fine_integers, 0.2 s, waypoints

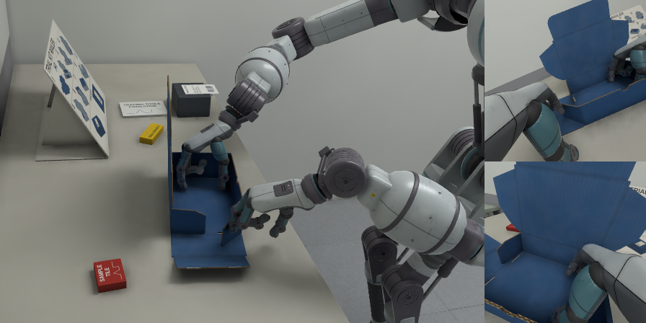R 699 57 22, -1 37 -93, 100 2 0, 52, tips 22 6 153, 22 104 154, 9 54 92. L 596 286 55, 18 -21 -96, -98 -5 -17, 51, tips 21 -9 153, 22 -106 155, 8 -54 93. Base. Camera 819 1204 772, -16 -85 -50, -99 13 10
69868,5689,2212,-19910,-20303,-3819,5200,2227,647,15252,2224,10358,15402,887,5417,9184,59632,28575,5537,22141,-21461,4266,5073,2141,-890,15299,2153,-10575,15459,843,-5432,9306,0,0,0

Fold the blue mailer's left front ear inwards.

69697,5846,-293,-19907,-20161,-3506,4910,2132,1081,15339,2137,10525,15485,890,5421,9111,62115,26063,5818,21665,-21160,3283,5097,2104,-976,15298,2204,-10691,15436,855,-5461,9332,4,0,1
